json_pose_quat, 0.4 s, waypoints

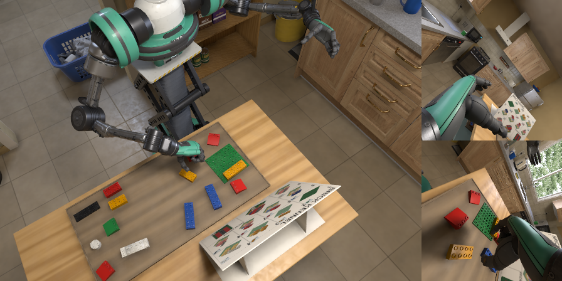R 450 -228 989, 37 -6 -93, 12 99 -1, 35, tips 14 13 124, 15 81 125, 6 43 74, -10 40 66, -22 39 59. L 475 377 1190, 39 -92 -2, -92 -39 2, 96, tips 15 12 123, 21 -106 124, 4 -106 125, -13 -107 122, -28 -104 102. Base. Camera 892 -485 2014, -40 31 -86, 66 75 -4
{"right": {"position": [0.450, -0.228, 0.989], "rotation": [0.190, 0.060, 0.980, -0.019], "gripper": 0.035, "thumb": [0.014, 0.013, 0.124], "index": [0.015, 0.081, 0.125], "middle": [0.006, 0.043, 0.074], "ring": [-0.010, 0.040, 0.066], "little": [-0.022, 0.039, 0.059]}, "left": {"position": [0.475, 0.377, 1.190], "rotation": [0.393, 0.599, -0.388, 0.580], "gripper": 0.096, "thumb": [0.015, 0.012, 0.123], "index": [0.021, -0.106, 0.124], "middle": [0.004, -0.106, 0.125], "ring": [-0.013, -0.107, 0.122], "little": [-0.028, -0.104, 0.102]}, "base": [0.000, 0.000, 0.000]}

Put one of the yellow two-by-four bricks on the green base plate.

{"right": {"position": [0.433, -0.256, 0.967], "rotation": [0.287, -0.117, 0.950, 0.031], "thumb": [0.015, 0.012, 0.124], "middle": [0.007, 0.044, 0.074], "little": [-0.021, 0.039, 0.059]}}
